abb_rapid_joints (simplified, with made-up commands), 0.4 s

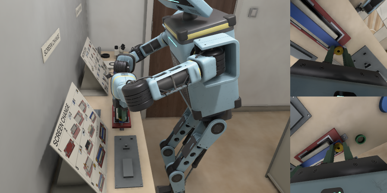R joints 64 34 -70 114 -126 97 93, 382 -132 826, 0 0 -100, -37 -93 0, 27. L joints 93 24 -103 107 -109 76 -63, 384 64 829, 0 0 -100, -49 87 0, 27. Torso joints 469. Base. Camera 438 1093 1518, -14 -87 -48, -99 13 6
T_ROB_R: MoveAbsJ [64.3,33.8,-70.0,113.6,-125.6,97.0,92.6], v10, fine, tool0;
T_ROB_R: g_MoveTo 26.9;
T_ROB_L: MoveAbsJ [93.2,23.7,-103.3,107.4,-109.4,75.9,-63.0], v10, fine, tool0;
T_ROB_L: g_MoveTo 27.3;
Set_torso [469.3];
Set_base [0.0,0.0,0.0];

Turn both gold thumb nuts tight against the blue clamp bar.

T_ROB_R: MoveAbsJ [64.0,33.9,-69.5,113.6,-125.7,97.2,94.5], v10, fine, tool0;
T_ROB_R: g_MoveTo 45.9;
T_ROB_L: MoveAbsJ [93.5,23.7,-103.6,107.3,-109.2,75.7,-65.5], v10, fine, tool0;
T_ROB_L: g_MoveTo 46.2;
Set_base [0.0,-0.1,0.0];
